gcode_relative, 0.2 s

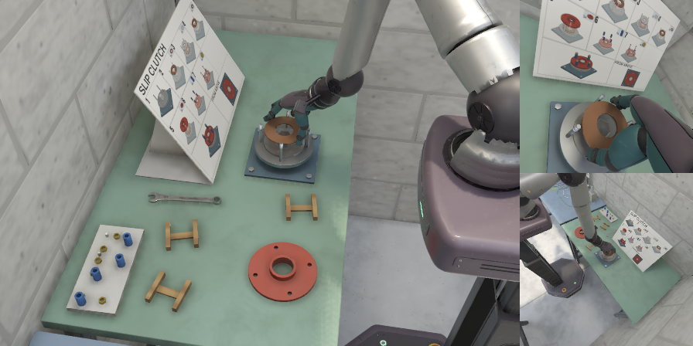R 400 -318 953, 2 5 -100, 82 -58 -1, 90, tips 22 18 126, 23 123 116, 3 122 124, -9 33 67, -20 33 62. Base. Camera 308 679 1875, 11 -68 -73, -99 -16 0

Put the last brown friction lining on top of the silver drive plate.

G91 G1 X0.0 Y-0.1 Z-5.9 A0.0 B0.0 C0.0 S74.9
